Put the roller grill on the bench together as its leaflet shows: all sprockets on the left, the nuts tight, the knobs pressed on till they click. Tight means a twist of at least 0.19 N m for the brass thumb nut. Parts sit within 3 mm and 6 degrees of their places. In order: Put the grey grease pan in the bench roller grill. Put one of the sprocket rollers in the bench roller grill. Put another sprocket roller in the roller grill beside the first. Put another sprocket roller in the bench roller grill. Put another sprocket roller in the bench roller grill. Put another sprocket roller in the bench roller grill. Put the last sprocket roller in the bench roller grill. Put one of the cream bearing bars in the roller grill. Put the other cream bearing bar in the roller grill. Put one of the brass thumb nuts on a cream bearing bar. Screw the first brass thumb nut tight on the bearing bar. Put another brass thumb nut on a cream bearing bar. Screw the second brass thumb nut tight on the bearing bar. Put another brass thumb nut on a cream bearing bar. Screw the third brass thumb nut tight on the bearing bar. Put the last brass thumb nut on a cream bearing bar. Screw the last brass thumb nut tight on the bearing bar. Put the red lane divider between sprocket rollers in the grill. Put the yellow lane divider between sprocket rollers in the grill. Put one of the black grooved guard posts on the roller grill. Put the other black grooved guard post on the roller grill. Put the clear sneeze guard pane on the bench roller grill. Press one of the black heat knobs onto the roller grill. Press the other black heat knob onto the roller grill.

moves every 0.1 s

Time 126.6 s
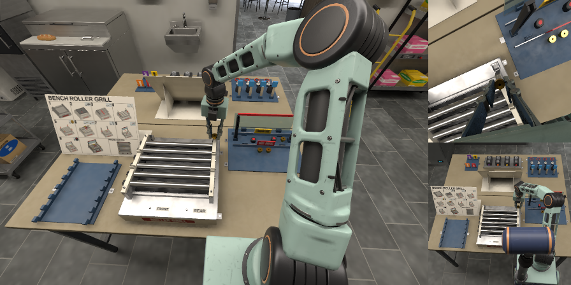C551 R504643383500600500595500469024e547527320 E503550

R499501500499558500500
R499501500499560500500
R499501500500561500500
R499501500500559499500
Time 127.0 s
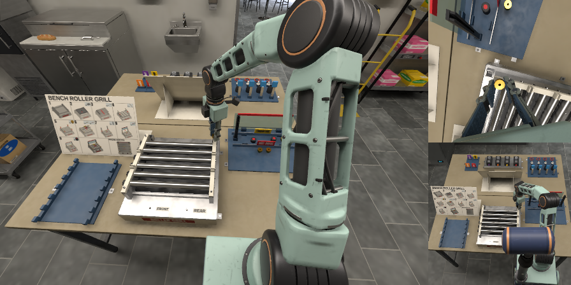C551 R504643383500600500535500406024e539524318 E503550

R499501500500559500500
R499501500500560500500
R499502500499561500500
R500502499499559500500
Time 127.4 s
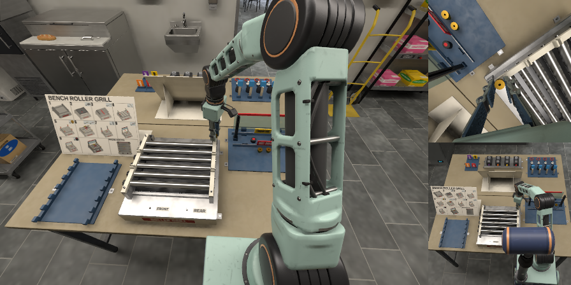C551 R504643383500600500459500409024e532523316 E503550

R500502499500560500500
R500502499500560500500
R500502499499560500500
R500502499499561500500
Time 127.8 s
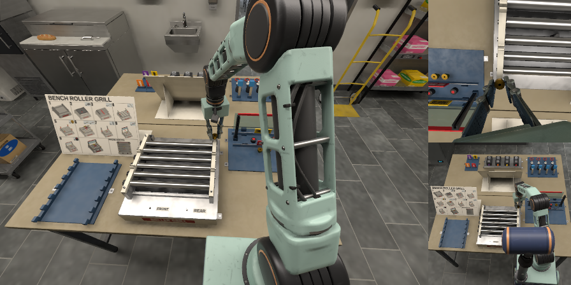C551 R504642383500600500401500487024e525522313 E503550

R500502499499560500500
R500502499499559499500
R500503499499560499500
R500503499500560500500
